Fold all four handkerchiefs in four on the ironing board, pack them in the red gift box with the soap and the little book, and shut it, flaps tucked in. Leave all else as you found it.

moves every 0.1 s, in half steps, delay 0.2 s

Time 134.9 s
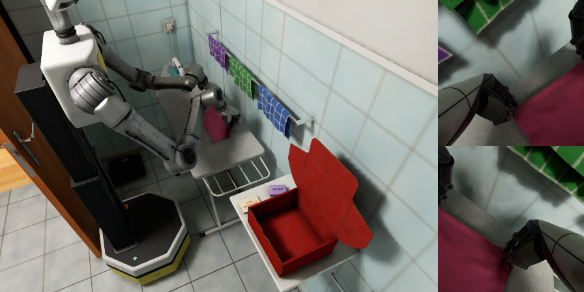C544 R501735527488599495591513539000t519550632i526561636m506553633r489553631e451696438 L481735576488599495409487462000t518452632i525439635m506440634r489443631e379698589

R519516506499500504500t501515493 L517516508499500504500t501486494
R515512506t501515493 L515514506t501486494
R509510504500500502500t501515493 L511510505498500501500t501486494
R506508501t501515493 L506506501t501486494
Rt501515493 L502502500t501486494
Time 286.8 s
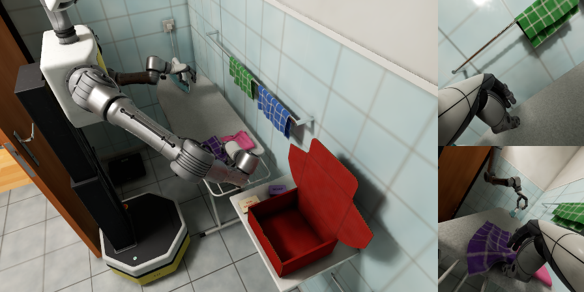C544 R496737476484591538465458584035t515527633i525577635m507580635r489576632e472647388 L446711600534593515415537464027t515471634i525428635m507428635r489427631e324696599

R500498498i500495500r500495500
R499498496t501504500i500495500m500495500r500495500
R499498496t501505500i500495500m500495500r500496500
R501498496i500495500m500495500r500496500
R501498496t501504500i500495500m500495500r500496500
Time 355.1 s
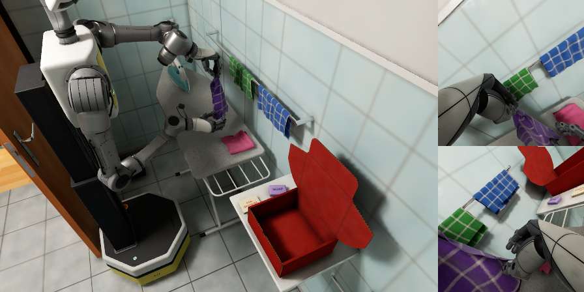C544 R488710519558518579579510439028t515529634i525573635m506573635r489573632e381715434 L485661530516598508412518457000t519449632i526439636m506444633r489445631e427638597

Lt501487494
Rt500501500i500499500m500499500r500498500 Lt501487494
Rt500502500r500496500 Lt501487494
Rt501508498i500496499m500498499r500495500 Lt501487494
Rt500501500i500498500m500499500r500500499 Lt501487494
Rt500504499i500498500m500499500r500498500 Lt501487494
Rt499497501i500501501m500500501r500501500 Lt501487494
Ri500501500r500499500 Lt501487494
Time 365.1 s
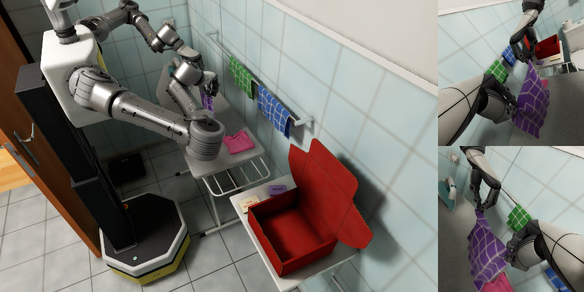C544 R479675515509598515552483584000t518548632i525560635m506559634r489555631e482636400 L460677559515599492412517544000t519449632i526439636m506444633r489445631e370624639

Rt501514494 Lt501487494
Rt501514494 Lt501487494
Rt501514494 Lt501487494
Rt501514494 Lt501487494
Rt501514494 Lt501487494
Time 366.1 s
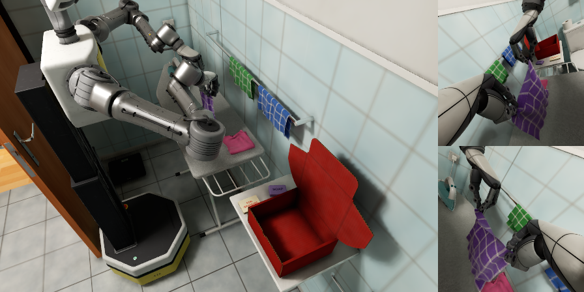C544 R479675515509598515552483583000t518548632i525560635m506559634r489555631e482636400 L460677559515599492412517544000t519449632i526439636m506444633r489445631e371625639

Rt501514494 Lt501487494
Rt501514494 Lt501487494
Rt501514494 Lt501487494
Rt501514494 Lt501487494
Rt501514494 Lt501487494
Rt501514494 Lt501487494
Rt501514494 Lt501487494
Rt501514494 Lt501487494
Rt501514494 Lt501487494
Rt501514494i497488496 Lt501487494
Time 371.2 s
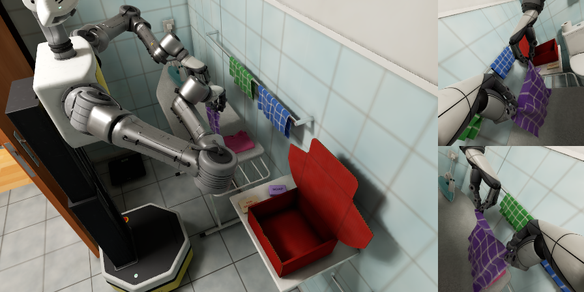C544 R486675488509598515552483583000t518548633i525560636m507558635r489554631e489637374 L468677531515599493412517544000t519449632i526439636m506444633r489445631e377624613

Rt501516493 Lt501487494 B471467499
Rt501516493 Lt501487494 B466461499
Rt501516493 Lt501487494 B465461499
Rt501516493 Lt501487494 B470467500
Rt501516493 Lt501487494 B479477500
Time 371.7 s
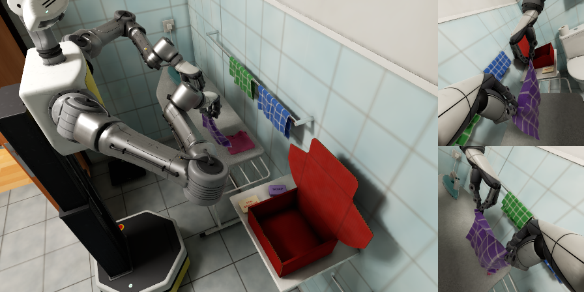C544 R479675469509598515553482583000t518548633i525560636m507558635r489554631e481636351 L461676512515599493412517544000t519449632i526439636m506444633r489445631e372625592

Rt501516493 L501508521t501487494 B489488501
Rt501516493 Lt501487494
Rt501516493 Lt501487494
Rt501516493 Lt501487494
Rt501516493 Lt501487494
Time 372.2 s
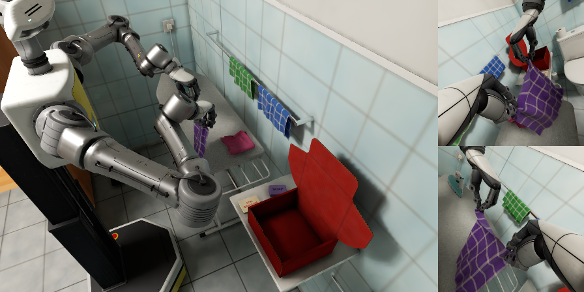C544 R476675461509599514552483583000t518548633i525560636m507558635r489554631e478636342 L458677505515599492412517544000t519449632i526439636m506444633r489445631e369625584

Rt501516493 Lt501487494
Rt501516493 Lt501487494
Rt501516493 Lt501487494
Rt501516493 Lt501487494
Rt501516493 Lt501487494
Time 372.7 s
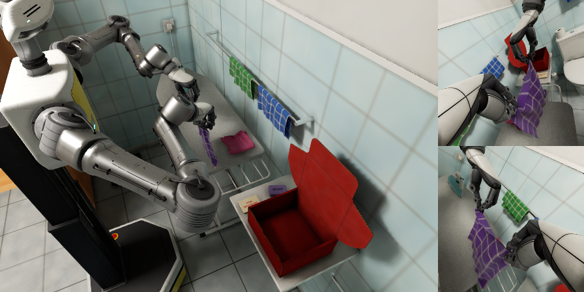C544 R476675460509599514552483583000t518548633i525560636m507558635r489554631e478636342 L458677504515599492412517544000t519449632i526439636m506444633r489445631e369625584

Rt501516493 Lt501487494
Rt501516493 L499500496t501487494
R499500498t501516493 Lt501487494
Rt501516493 Lt501487494
Rt501516493 Lt501487494
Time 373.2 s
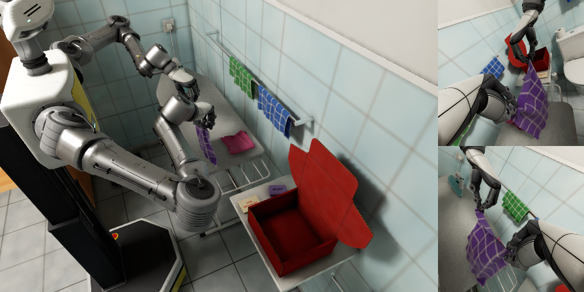C544 R476675460509598515552483583000t518548633i525560636m507558635r489554631e478636342 L458676504515599492412517544000t519449632i526439636m506444633r489445631e369625584

Rt501516493 L497500495t501487494
Rt501516493 Lt501487494
Rt501516493 Lt501487494
Rt501516493 Lt501487494
Rt501516493 Lt501487494
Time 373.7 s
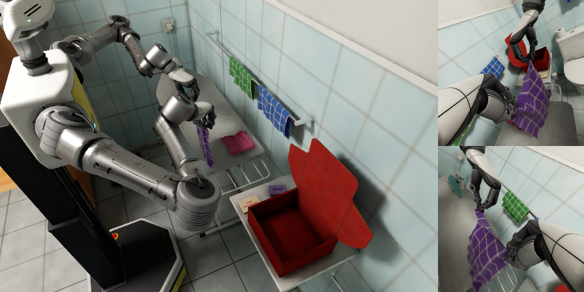C544 R476674460509599515552483583000t518548633i525560636m507558635r489554631e478636342 L458676504515599492412517544000t519449632i526439636m506444633r489445631e369625584

Rt501516493 Lt501487494
Rt501516493 Lt501487494
Rt501516493 Lt501487494
Rt501516493 Lt501487494
Rt501516493 Lt501487494
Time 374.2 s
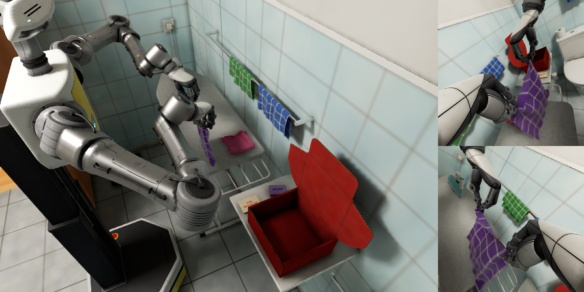C544 R476675460509599515552483583000t518548633i525560636m507558635r489554631e478636342 L458676504515599492412517544000t519449632i526439636m506444633r489445631e369625584

Rt501516493 Lt501487494
Rt501516493 Lt501487494
Rt501516493 Lt501487494
Rt501516493 Lt501487494
Rt501516493 Lt501487494
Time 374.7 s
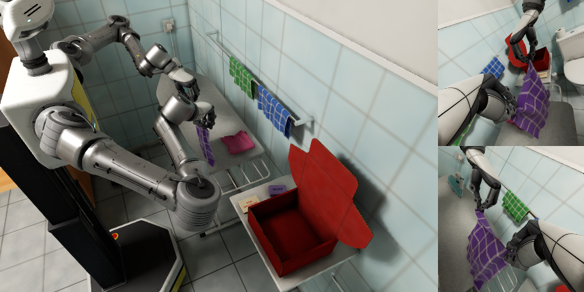C544 R476675460509599515552483583000t518548633i525560636m507558635r489554631e478636342 L458676504515599492412517544000t519449632i526439636m506444633r489445631e369625584

Rt501516493 Lt501487494
Rt501516493 Lt501487494
Rt501516493 Lt501487494
Rt501516493 Lt501487494
Rt501516493 Lt501487494
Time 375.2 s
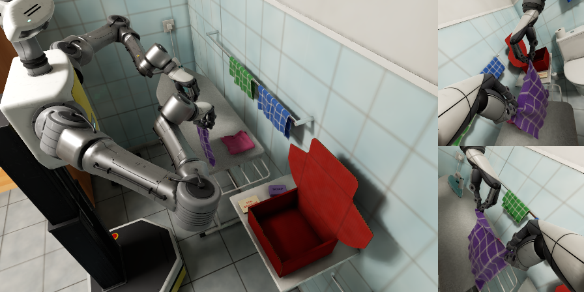C544 R476675460509599515552483583000t518548633i525560636m507558635r489554631e478636342 L458676504515599492412517544000t519449632i526439636m506444633r489445631e369625584

Rt501516493 Lt501487494
Rt501516493 Lt501487494
Rt501516493 Lt501487494
Rt501516493 Lt501487494
Rt501516493 Lt501487494
Rt501516493 Lt501487494
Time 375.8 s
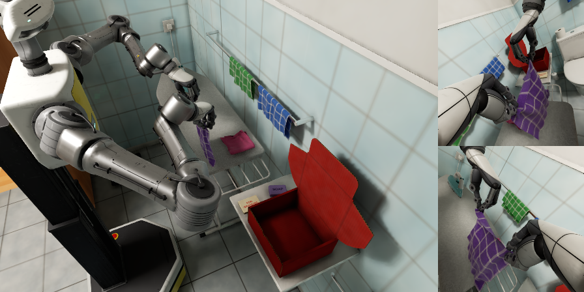C544 R476675460509599515552483583000t518548633i525560636m507558635r489554631e478636342 L458676504515599492412517544000t519449632i526439636m506444633r489445631e369625584

Rt501516493 Lt501487494
Rt501516493 Lt501487494
Rt501516493 Lt501487494
Rt501516493 Lt501487494
R497502495t501516493 L495502495t501487494
R493504494500498500500t501516493 L493504494500502500500t501487494
R487506495498494500500t501516493 L487506493502504500500t501487494
R483506494498488501500t501516493 L479508491501506502500t501487494
R479510491498484501500t501516493e507488512 L474512490501510502500t501487494
R476514490496480501500t501516493e514458509 L470518489503512505500t501487494
R473518492495476503500t501516493e518438519 L468522488505516505500t501487494
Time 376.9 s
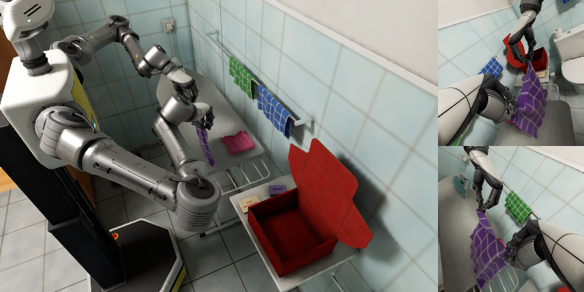C544 R473676460508599514547484587000t518548633i525560636m507558635r489554631e477635341 L455678503514599492413516547000t519449632i526439636m506444633r489445631e367624585

R477520493495472503500t501516493e514454518 L470526489505518505500t501487494
R481524494493470503500t501516493 L476528490505520505500t501487494
R487526495493470503500t501516493 L481530492504520507500t501487494
R495526497495474503500t501516493 L491528494503518507500t501487494
R499530498495482503500t501516493 L499530496503512505500t501487494
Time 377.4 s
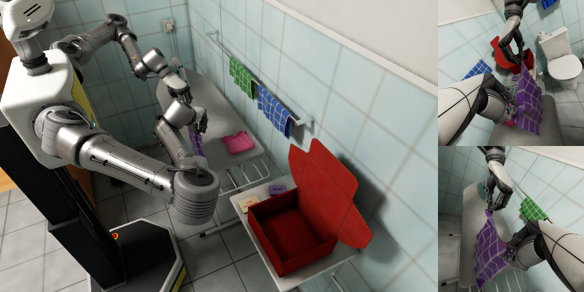C544 R467681458504599510526490596000t518548633i525560636m507559635r489554631e479625340 L448684502509599494421511561000t519449632i526439636m506444633r489445631e367623585

R508530502t501516493 L506530499t501487494
R517532506500504502500t501516493 L516532504501500502500t501487494
R523532507500510502500t501516493 L521532507500496500500t501487494
R523530505500512500500t501516493 L523532507500492500500t501487494
R523530505500512498500t501516493 L523530505502492500500t501487494
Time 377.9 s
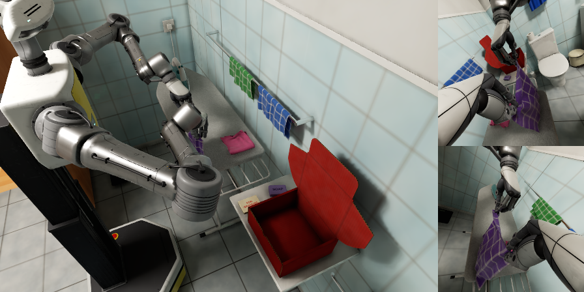C544 R470689460501600507518493598000t518548633i525560635m507559635r489554631e479627343 L450692503505600495425507566000t519449632i526439636m506444633r489445631e370625584

R523530505500512498500t501516493 L523528505502492500500t501487494
R521528507502512500500t501516493 L525528506500492498500t501487494
R523528507502514500500t501516493 L525528506500492498500t501487494
R523528507500514500500t501516493 L523528507500494500500t501487494
R523528507500512498500t501516493 L523528507500494500500t501487494
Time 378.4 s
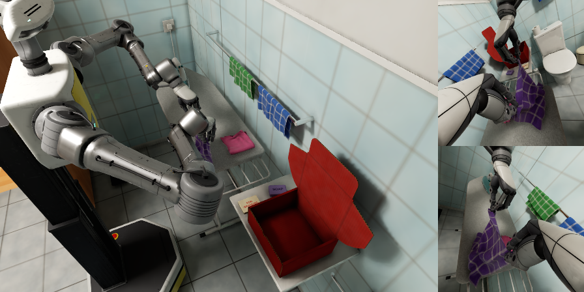C544 R477697463501600507530493595000t518548633i525560636m507558635r489554631e479635345 L458700506506600496420507560000t519449632i526439636m506444633r489445631e372632582

R523528507500510498500t501516493 L525528508500492500500t501487494
R523528507500510498500t501516493e510518535 L525526506502492499500t501487494
R523526505500510500500t501516493e508518535 L523526505502494499500t501487494
R523526507500508500500t501516493e506524534 L523528507500494500500t501487494
R523528507500508498500t501516493e504528534 L525528508500494500500t501487494
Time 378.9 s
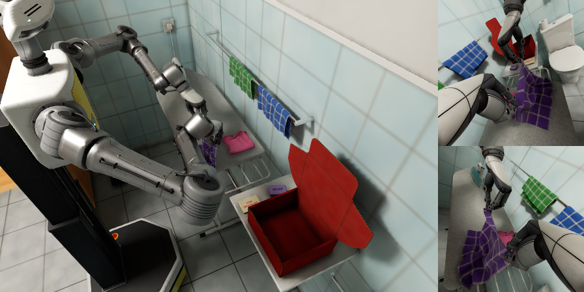C544 R483703465503600506538493592000t518548633i525560636m507558635r489554631e479641349 L464706509506600496417507555000t519449632i526439636m506444633r489445631e375638580

R525528508502508499500t501516493e504526534 L525528508500494498500t501487494
R525528508502510500500t501516493e504524534 L525526506500494498500t501487494
R525526506500510500500t501516493 L523526505500492500500t501487494
R523526505500508498500t501516493 L525526508t501487494
R521526507503508497500t501516493 L525526508500494498500t501487494
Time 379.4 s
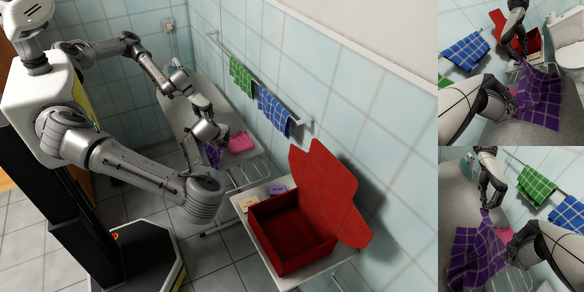C544 R491711469503600506546493588000t518548633i525560636m507558635r489554631e479647353 L472714512506600496413507550000t519449632i526439636m506444633r489445631e379643578

R519526506503508497500t501516493 L523524507501494496500t501487494
R518522504503506497500t501516493 L519522505499496496500t501487494
R514518501502504499500t501516493 L515518506499496496500t501487494
R510514500502504499500t501516493 L512514503t501487494
R508510502t501516493 L508510500500498498500t501487494
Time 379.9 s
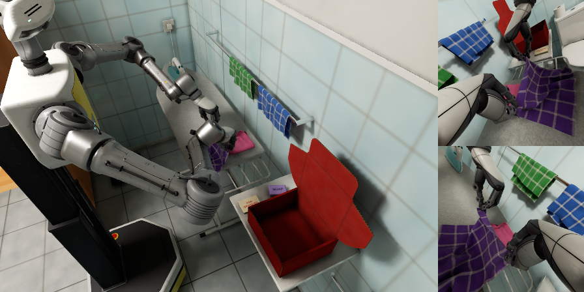C544 R496717471505600508551491585000t518548633i525560636m507558635r489554631e478653355 L478720515508600495412509546000t519449632i526439636m506444633r489445631e380649575

R506506499502502499500t501516493 L504506499t501487494
R502504499t501516493 L500504498500500498500t501487494
Rt501516493 Lt501487494
Rt501516493 Lt501487494
Rt501516493 Lt501487494
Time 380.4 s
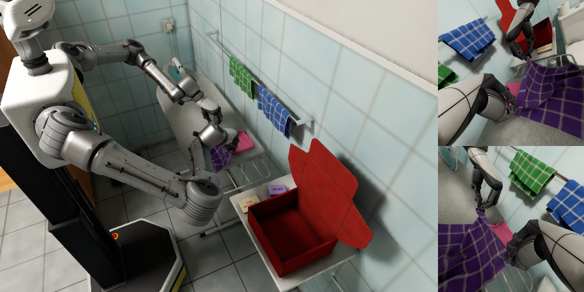C544 R498719472505599509553490584000t518548633i525560636m507558635r489554631e477655356 L480722516510599495411511545000t519449632i526439636m506444633r489445631e380650574

Rt501516493 Lt501487494
Rt501516493 Lt501487494
Rt501516493 Lt501487494
Rt501516493 Lt501487494
Rt501516493 Lt501487494
R499504494t501516493 L497502493t501487494
Rt501516493 Lt501487494
Rt501516493 L497502493t501487494
Rt501516493 Lt501487494
Rt501516493 Lt501487494
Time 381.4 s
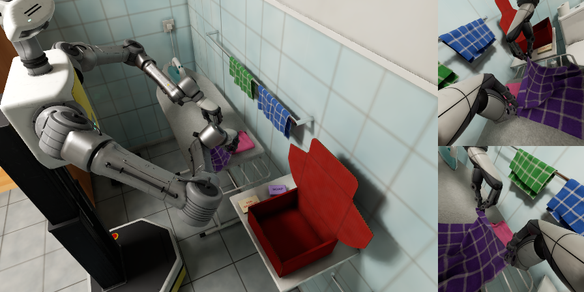C544 R498719471506599509553490584000t518548633i525560636m507558635r489554631e477655355 L480722516510599496411511545000t519449632i526439636m506444633r489445631e380651574

Rt501516493 Lt501487494
R497500497t501516493 Lt501487494
R497494497t501516493 L497494497500498500500t501487494
R499486498500502500500t501516493 L497488497t501487494
R499474498500504500500t501516493 L497478497500498500500t501487494
R499466498500504500500t501516493 L498470500500496500500t501487494e508470508
R500462498500506500500t501516493 L500468502500494502500t501487494e509474506
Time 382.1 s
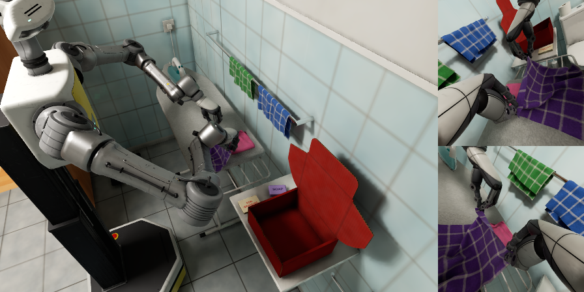C544 R498716471506599509554490584000t518548633i525560636m507558635r489554631e477653355 L480720516510599495411511544000t519449632i526439636m506444633r489445631e380650575

R504464501500506500500t501516493 L500470500500494502500t501487494e507478506
R503470503500506500500t501516493 L500474500500494500500t501487494
R503476503500506500500t501516493 L501476502502494500500t501487494
R503482503502506500500t501516493 L503480503500494500500t501487494
R506488501502504499500t501516493 L505482503500496500500t501487494
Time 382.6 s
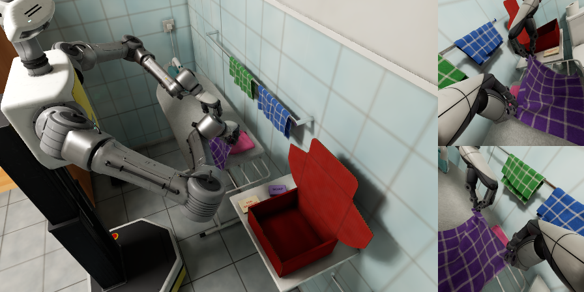C544 R499708473506599508558490581000t518548633i525560636m507558635r489554631e479649356 L480712517510599496408511539000t519449632i526439636m506444633r489445631e380645576

R511494505502504499500t501516493e509496531 L511486507500494500500t501487494
R517496508502504499500t501516493 L517488508500494498500t501487494
R521498509503504497500t501516493 L521492509499494496500t501487494
R522500509503504497500t501516493 L522494509499496496500t501487494
R519500508t501516493 L519496508500496498500t501487494
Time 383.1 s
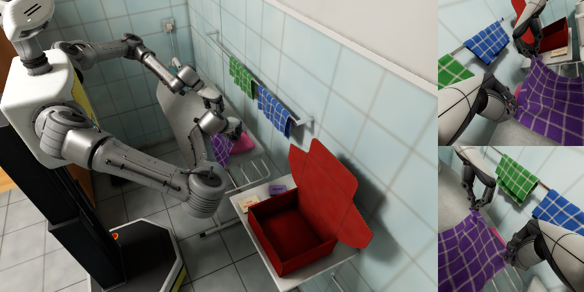C544 R503706475508599510561487578000t518548633i525560636m507558635r489554631e480649358 L485708521512599495407513533000t519449632i526439636m506444633r489445631e381644576

R513498505t501516493 L511496505500498498500t501487494
Rt501516493 L504500499t501487494
Rt501516493 L500500498t501487494
Rt501516493 Lt501487494
R499502496t501516493 L497500495t501487494
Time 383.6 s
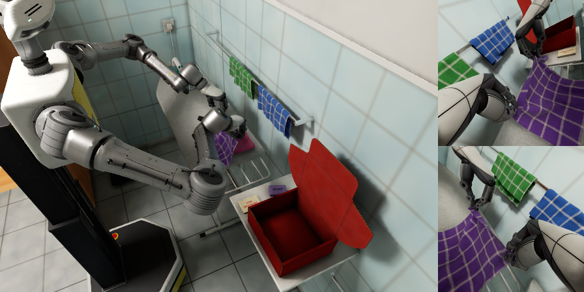C544 R506705477508599511562486577000t518548633i525560636m507558635r489554631e480649360 L488707522513599495406514532000t519449632i526439636m506444633r489445631e382644576

Rt501516493 Lt501487494
Rt501516493 Lt501487494
Rt501516493 Lt501487494
R499498496t501516493 L497498495t501487494
R497490493t501516493 L497492493t501487494
R498478489t501516493 L496480489t501487494
R494460482500496500500t501516493 L492462480501502502500t501487494
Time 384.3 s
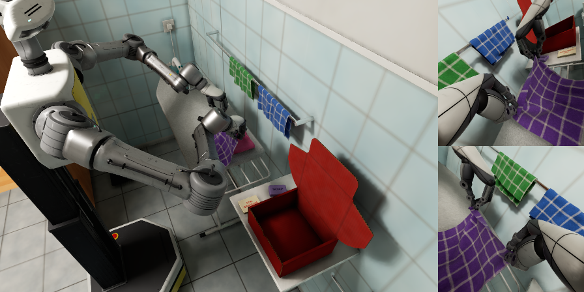C544 R506705477508599511562486577000t518548633i525560636m507558635r489554631e480648360 L488707522513599495406514532000t519449632i526439636m506444633r489445631e382644576

R489444475498494501500t501516493 L486446470501504504500t501487494
R482438471497494503500t501516493 L480440464501506504500t501487494
R474438471497492503500t501516493e515442497 L471444467501508504500t501487494
R463444475498484501500t501516493 L460452470503512505500t501487494
R452452477496476501500t501516493 L449460472503516505500t501487494e489450514
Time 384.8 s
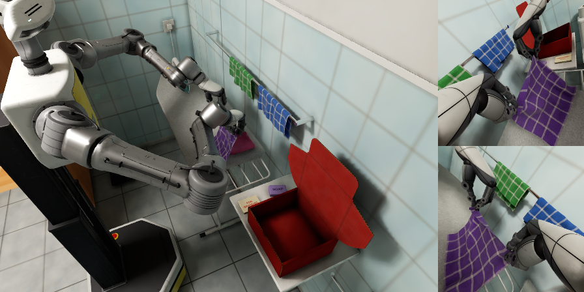C544 R503691471507599510558488580000t518548633i525560635m507558635r489554631e482637354 L484694516511599496407511536000t519449632i526439636m506444633r489445631e383635578

R440460474495472503500t501516493 L439466471501518504500t501487494e482450514
R431464470495470503500t501516493 L432474468501518504500t501487494
R428478467497470503500t501516493r500499500 L428484465501520504500t501487494
R428488467497470503500t501516493 L426492464501520504500t501487494
R422502463498472501500t501516493 L419502461501522502500t501487494
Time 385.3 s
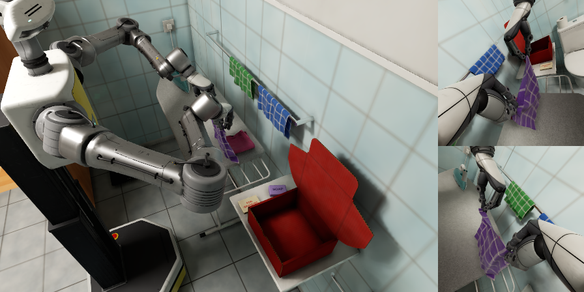C544 R487680465504600508537491592000t518548633i525559635m507558635r489554632e481625345 L468685509507600496414508550000t519449632i526439636m506444633r489445631e378625581

R418510462500474502500t501516493 L413512459501524502500t501487494
R424516466500474502500t501516493 L418520462500524502500t501487494
R439520471500476502500t501516493 L432524468500522502500t501487494
R467530482t501516493 L461532481500514502500t500489495
R493536494t501516493e509522523 L490538491t500489495
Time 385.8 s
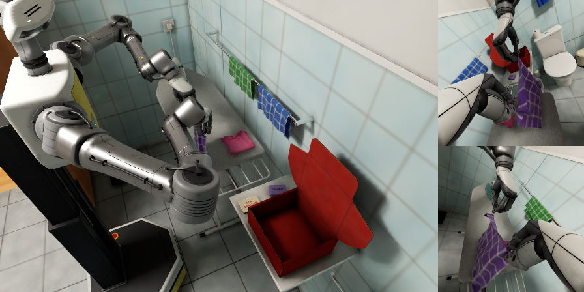C544 R469682457502600507516492598000t518548633i525559635m507558635r489554631e477624338 L450687501506600496424508565000t519447631i526441635m506443633r489445631e370626584

R508536502500504500500t501516493e512524527 L506536499t500489495
R512528503500506500500t501516493e512524529 L512528501t500489495
Rt501516493 Lt500489495
R499504496t501516493 L499504496t500489495
Rt501516493 L495500495t501497498i498507497m501499501
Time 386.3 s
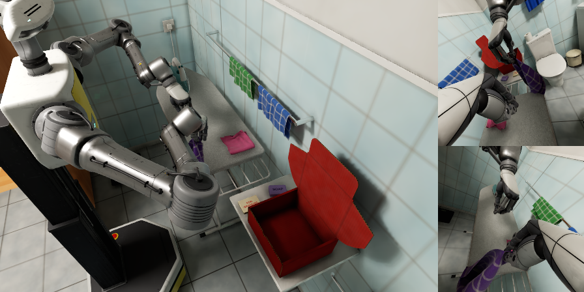C544 R469690457501600507515493599000t518548633i525559635m507558635r489554631e477629339 L449695500505600495427507568000t519447631i526440636m506443633r489445631e370630583

Rt501516493 Lt499506501i499502499m501497502
Rt501516493 Lt499507502i499501500
Rt501516493
Rt501516493
Rt501516493 Lt499506501i500501500m500500501
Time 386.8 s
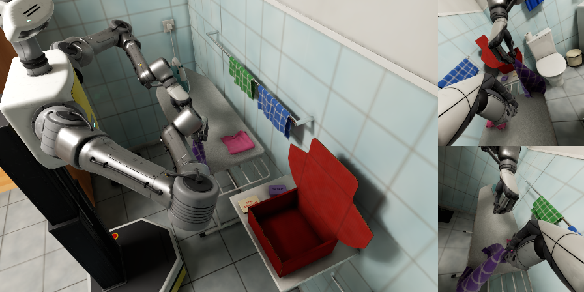C544 R469689457501600507515493599000t518548633i525559635m507558635r489554631e477629338 L448695500505600495427507568000t518453632i525440636m507441635r489445631e370630583

Rt501516493 Lt500502501i500504500m500504501
Rt501516493 Lt500500501
Rt501516493 Lm500504500
Rt501516493 Lt500499500i500502499
Rt501516493 Lt501492497i498507497m500504498
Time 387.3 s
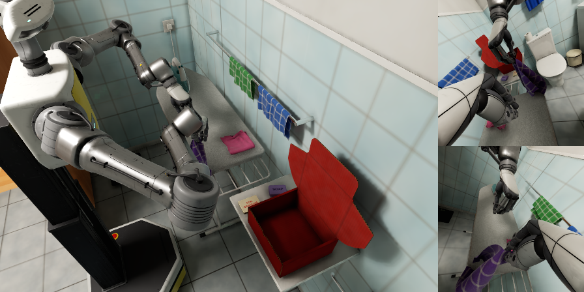C544 R468689457501600507515493599000t518548633i525559635m507558635r489554631e477629338 L448695500505600495427507568000t517456634i525444636m507444636r489445631e370630583

Rt501516493 Lt502484494i497511496m499505497
Rt501516493 Lt501486495i498509497
Rt501516493 Lt500496499i499504499m500501500
Rt501516493 Lt500500499i500502499m501500500
Rt501516493
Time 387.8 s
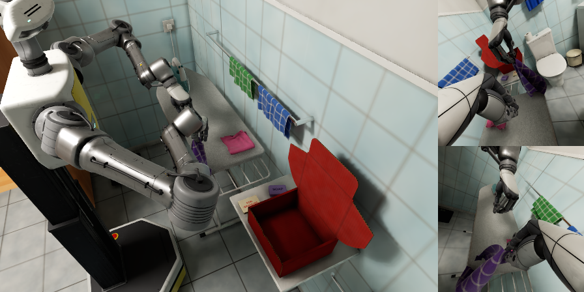C544 R469689457501600507515493599000t518548633i525559635m507558635r489554631e477629338 L448695500505600495427507568000t518454634i525445636m506447634r489445631e370630583

Rt501516493
Rt501516493
Rt501516493 Lm499500500
Rt501516493
Rt501516493
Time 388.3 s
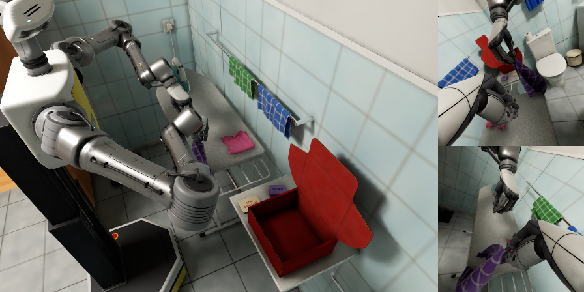C544 R469689457501600507515493599000t518548633i525559635m507558635r489554631e477629338 L448695500505600495427507568000t517456633i525445635m507447635r489445631e370630583

Rt501516493
Rt501516493 Lt501497500
Rt501516493 Li499503499
Rt501516493
Rt501516493 Lt500497499
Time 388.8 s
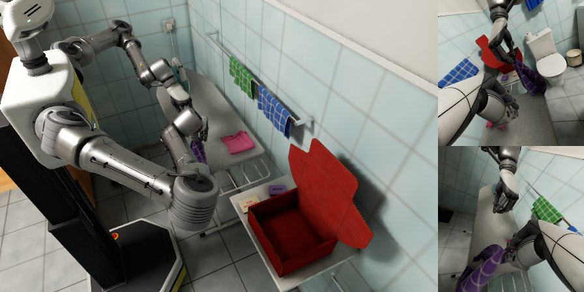C544 R469689457501600507515493599000t518548633i525559635m507558635r489554631e477629338 L448695500505600495427507568000t517456634i525445635m506446635r489445631e370630583

Rt501516493 Lt500497499
Rt501516493 Lt500497499
Rt501516493 Lt500497499
Rt501516493 Lt500497499
Rt501516493 Lt500497499
